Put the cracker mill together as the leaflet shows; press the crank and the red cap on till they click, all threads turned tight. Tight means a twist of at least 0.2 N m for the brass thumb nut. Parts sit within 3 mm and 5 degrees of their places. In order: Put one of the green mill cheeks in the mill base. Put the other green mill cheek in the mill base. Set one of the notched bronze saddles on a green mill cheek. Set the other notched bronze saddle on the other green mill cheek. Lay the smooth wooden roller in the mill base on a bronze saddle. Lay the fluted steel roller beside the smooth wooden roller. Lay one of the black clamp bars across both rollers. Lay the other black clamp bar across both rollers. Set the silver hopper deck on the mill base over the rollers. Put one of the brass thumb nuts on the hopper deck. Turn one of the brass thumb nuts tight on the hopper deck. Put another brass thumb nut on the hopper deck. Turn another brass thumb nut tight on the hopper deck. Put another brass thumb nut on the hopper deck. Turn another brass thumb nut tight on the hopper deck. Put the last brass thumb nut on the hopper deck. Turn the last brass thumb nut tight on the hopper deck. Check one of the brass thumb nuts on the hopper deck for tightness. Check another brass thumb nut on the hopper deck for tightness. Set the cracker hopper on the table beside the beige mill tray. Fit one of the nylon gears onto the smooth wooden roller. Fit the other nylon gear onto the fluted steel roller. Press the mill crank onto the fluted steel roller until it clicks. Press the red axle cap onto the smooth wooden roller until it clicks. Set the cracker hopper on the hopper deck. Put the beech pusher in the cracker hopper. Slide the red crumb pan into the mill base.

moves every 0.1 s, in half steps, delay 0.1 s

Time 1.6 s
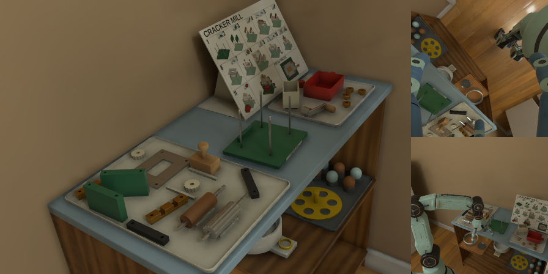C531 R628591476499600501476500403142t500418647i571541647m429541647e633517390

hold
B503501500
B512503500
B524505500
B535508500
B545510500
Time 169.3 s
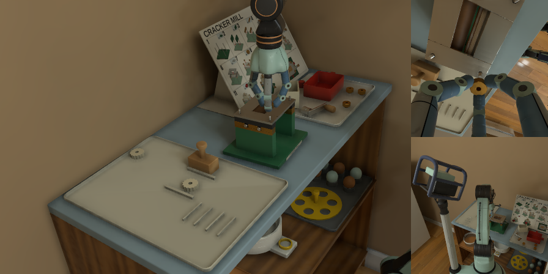C531 R529633507497600498576500435019t500482646i515508647m485508646e601527489

R502508500
R502510500
R502510500
R502508500
R500508500
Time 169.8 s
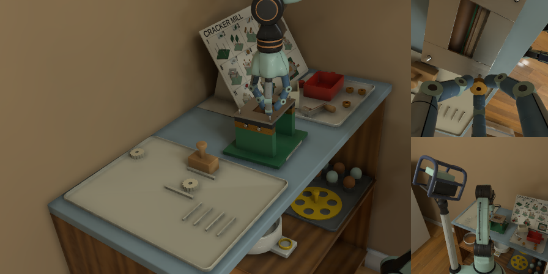C531 R529636507498600498576500435019t500482646i515508647m485508646e601527490

R500510500
R500510500
R500508500
R500508500
R500510502
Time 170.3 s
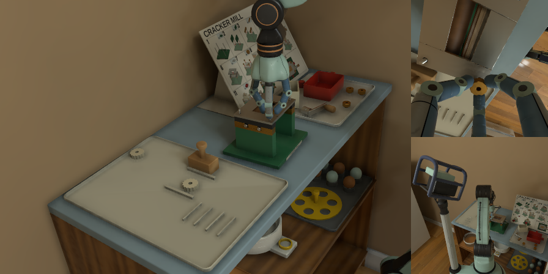C531 R529638507498600498576500435019t500482646i515508647m485508646e600528490

R500508502
R500506500
R500506500t500511495i488492493m513491493
R500506502t500509496i490493495m511492494
R500500500t500511495i488491493m513491493
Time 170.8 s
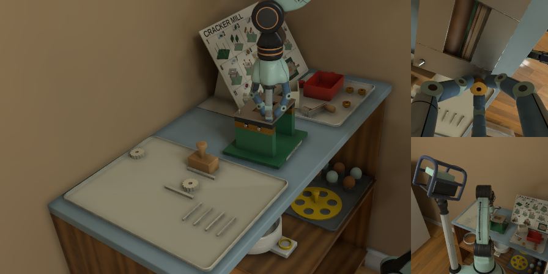C531 R529640507497600498576500435018t500483646i515508647m484509646e599528490

Rt500512495i487491493m514490492
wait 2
R500500502
hold
R500500502500502500500t500513493i485490491m516490490
R500500502500536500500t500514493i484490491m517489490
R500500502498580498500
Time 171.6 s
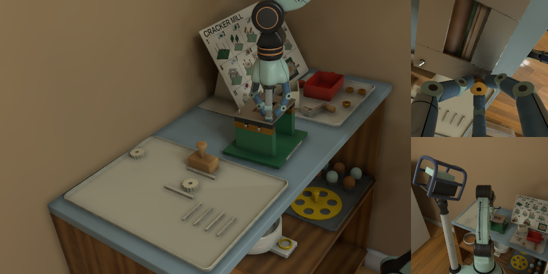C531 R529640507497600498573500432018t500483646i515508647m485509646e599528490

R500500502498604498500
R500500502498610498500
R500500502498610498500
R500500502498610498500
R502500502496608497500i483489490m516487490
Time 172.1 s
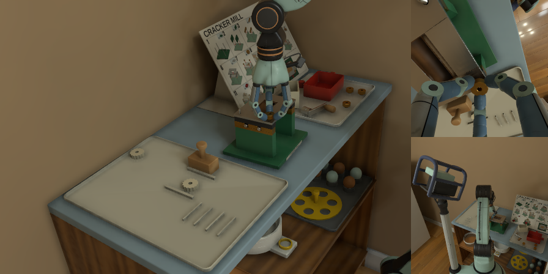C531 R529640507497600498486497401018t500484646i515508647m485510646e599528490

R502500502496610497500
R502500502499608496500
R502500502499608496500
R501500504498610498500
R501500504498608498500
